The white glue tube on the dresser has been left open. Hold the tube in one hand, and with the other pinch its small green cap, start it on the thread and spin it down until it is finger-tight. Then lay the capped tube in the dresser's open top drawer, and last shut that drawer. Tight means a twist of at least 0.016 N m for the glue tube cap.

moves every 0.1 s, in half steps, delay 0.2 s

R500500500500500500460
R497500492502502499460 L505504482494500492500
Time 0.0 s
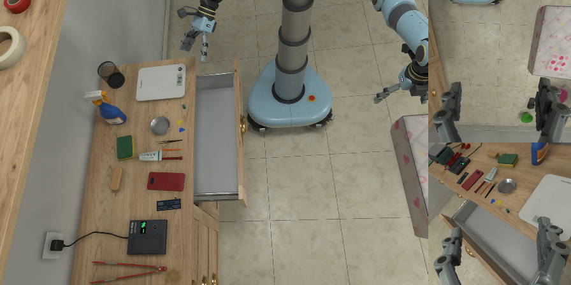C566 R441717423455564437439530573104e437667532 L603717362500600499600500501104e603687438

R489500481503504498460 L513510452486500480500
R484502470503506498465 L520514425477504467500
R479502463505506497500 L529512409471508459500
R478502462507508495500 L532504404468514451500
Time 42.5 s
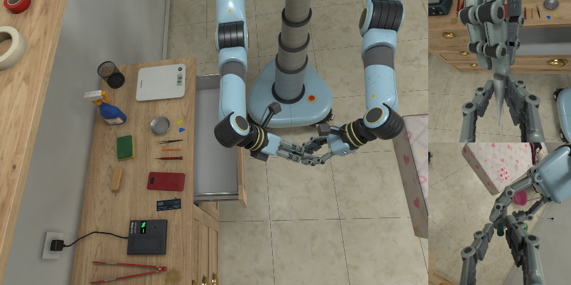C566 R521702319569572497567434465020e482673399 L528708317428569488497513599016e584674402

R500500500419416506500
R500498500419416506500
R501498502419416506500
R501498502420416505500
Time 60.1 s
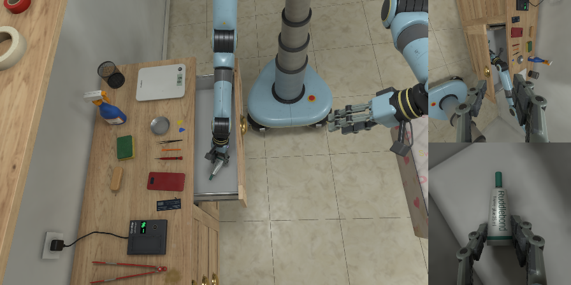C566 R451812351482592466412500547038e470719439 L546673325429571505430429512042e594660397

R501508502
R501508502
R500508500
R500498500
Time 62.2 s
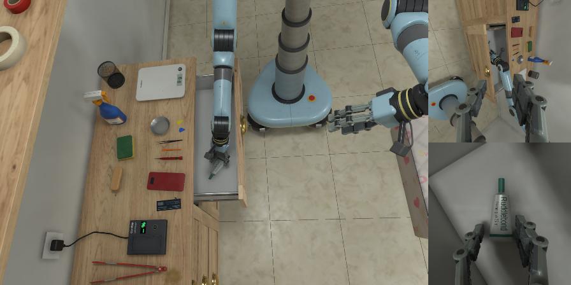C566 R451804350482592466412500547050e469722444 L546673325429571506430429512042e594660397

R499382491
R499380491
R503384490499504498500
R514394485495510493500
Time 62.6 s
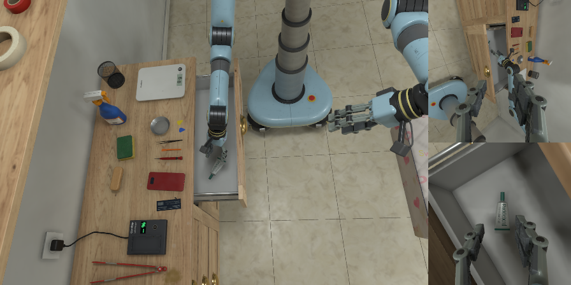C566 R451781349482592466412500547050e466722447 L546673325429571506430429512042e594660397

R526412482491518487500
R537444476486526483500
R543474474483530480500
R546490475483530480500
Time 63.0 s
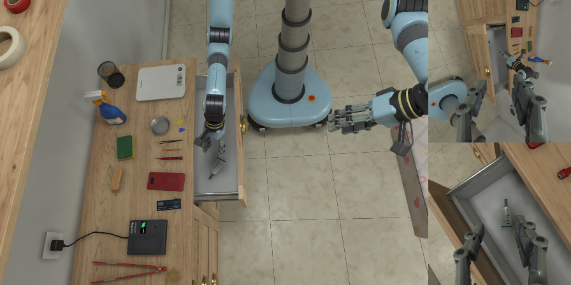C566 R454761345484592463416508554050e466721444 L546673325429571505430429512042e594660397

R544492476483530480500
R545492478481530479500
R545492478481532479500
R545494478481532479500
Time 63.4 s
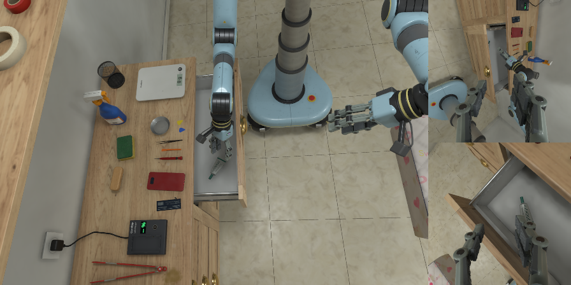C566 R463759340488589456432525569050e472722444 L546673325430571505430429512042e594660397

R544492476482530481500
R543492477483530480500
R543490477482530478500
R543492477481530479500
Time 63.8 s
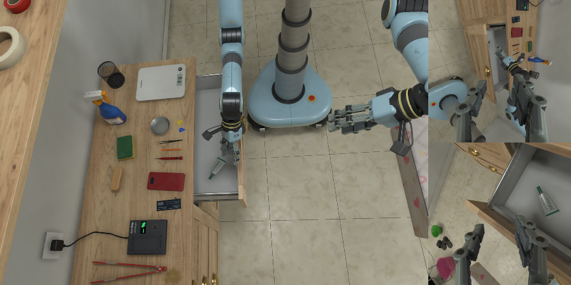C566 R473757335489584447453543577050e480723444 L546673325430571505430429512042e594660397

R544494479482530481500
R545492478482530481500
R543500477482530481500
R538530481485528482500
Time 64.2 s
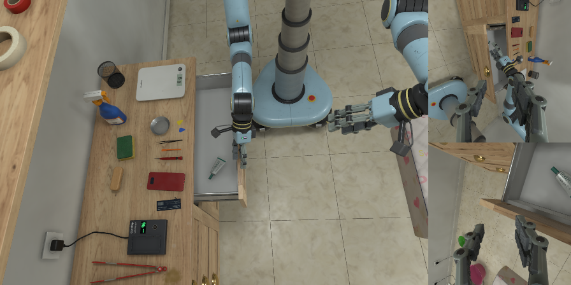C566 R481756331488578439477558579050e488723444 L546673325430571505430429512042e594660397

R531558485487522485500
R517576493
R506576498496504498500
R498566501
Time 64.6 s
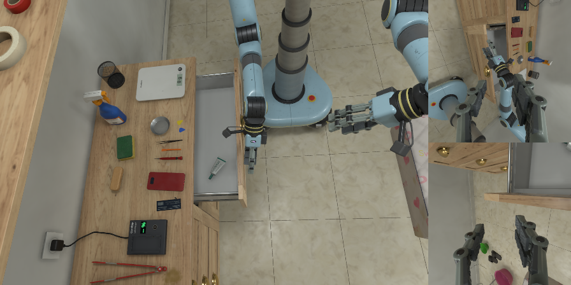C566 R489763327486573434498567574050e493722444 L546673325430571505430429512042e594660397

R498548501
R497524502
R500508503
hold
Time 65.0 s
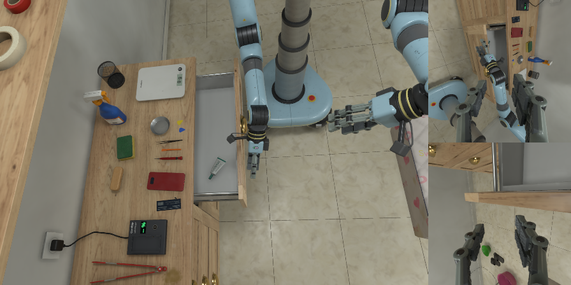C566 R489776326485573433499568574050e492722443 L546673325430571505430429512042e594660397

hold
R486498500
R471498501
R456500499502502503500
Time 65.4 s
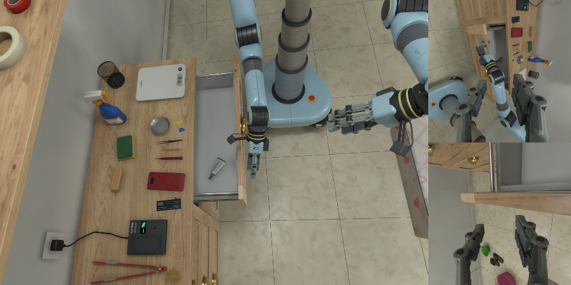C566 R489776327485573433499568574050e492722443 L546673325429571505430429512042e594660397

R451500500503504505500
R439500497504508509500
R426500496505510514500
R417502497505514518500
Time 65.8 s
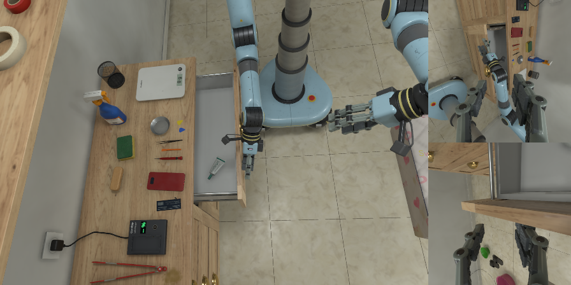C566 R481776326483574434499566575050e487722442 L547673325429571505430429512042e594660397

R410502497508514521500 L498500501
R410502497511514522500
R408502499513514522500
R413502498515514521500
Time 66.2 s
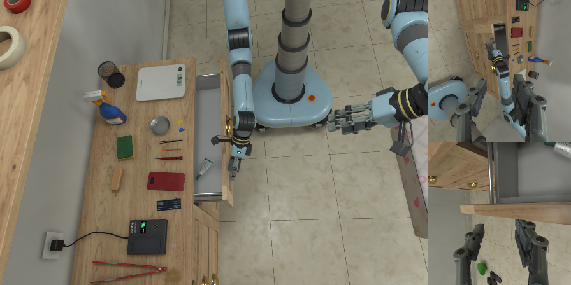C566 R465777326469574440499563578050e481719437 L546674325429571505430429512042e594660397

R416502498518512519500
R426504499517512517500 L498498501
R433502498516510516500
R446502499515508514500
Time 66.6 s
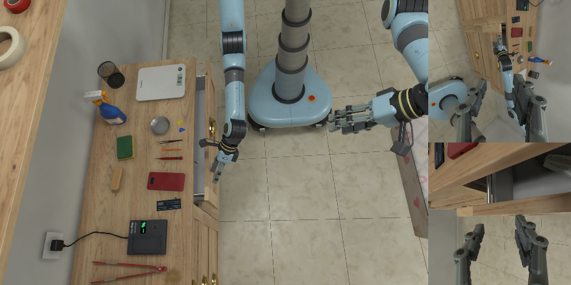C566 R446778325452574453499553585050e477713428 L546674325429571505430429512042e594660397

R453500499511506512500
R460500499510506510500
R468500500507504507500
R486500500
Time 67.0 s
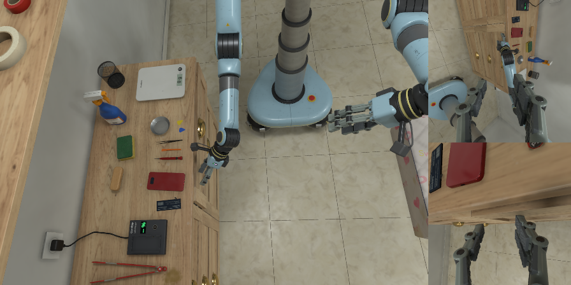C566 R437779324445573461499546589050e475704419 L546674325429571505430429512042e593660397

hold
hold
hold
R520486501501500502535
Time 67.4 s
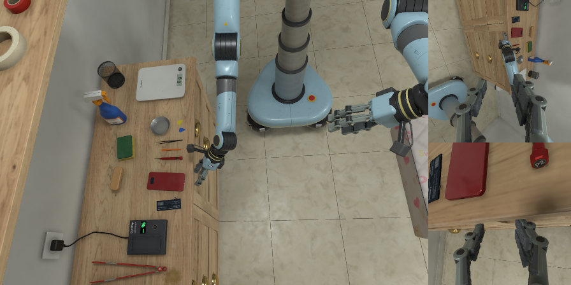C566 R434779324443573463499544590050e474702416 L546673325429571505430429512042e594660397

R542472500
R562462501
R563460502
R560464502
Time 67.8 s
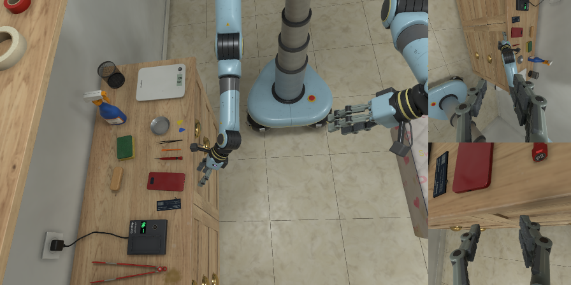C566 R441775324442573464499544590074e477706420 L546673325429571505430429512042e594660397

R552466500
R543474502
R533478501
R518488502
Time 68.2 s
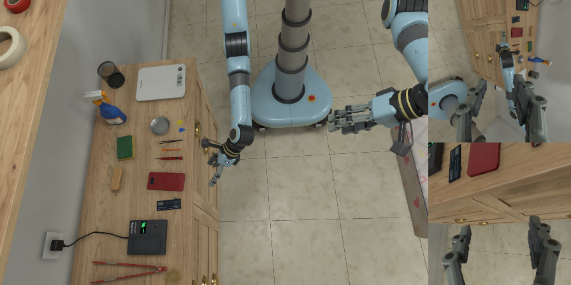C566 R452768324442573464499544590085e484709423 L546673325429571505430429512042e594660397

R507494500
hold
hold
hold
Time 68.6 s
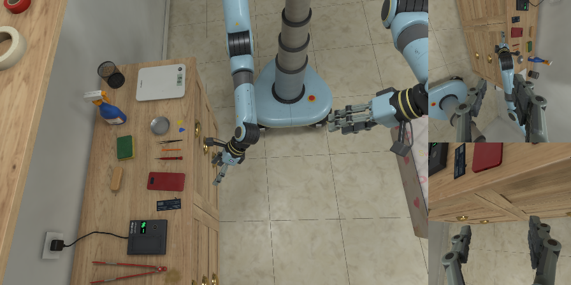C566 R454767324442573464499544590085e485709423 L546673325429571505430429512042e594660397

hold
hold
hold
hold
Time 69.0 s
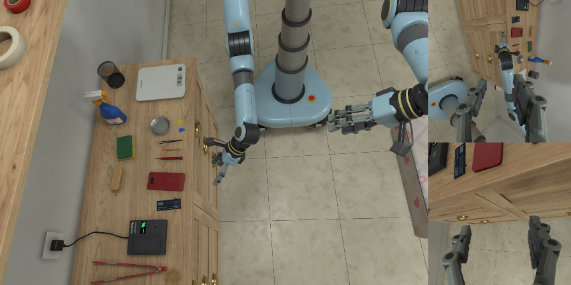C566 R454767324442573464499544590085e485709423 L546673325429571505430429512042e594660397

hold
hold
hold
hold
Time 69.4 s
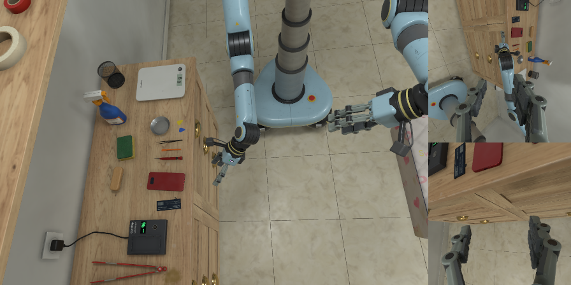C566 R454767324442573464499544590085e485709423 L546673325429571505430429512042e594660397

done
